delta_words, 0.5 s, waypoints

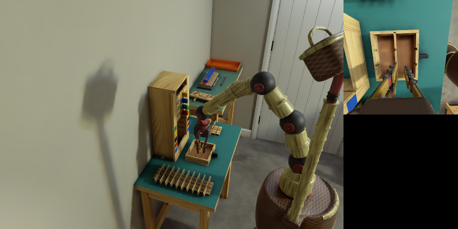R 152 1200 1358, 0 100 0, 93 0 -37, 19. Base. Camera 1268, -2 56 82, 100 3 0

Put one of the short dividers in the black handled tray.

R right 6 near 206 tipaway 0 B500500500
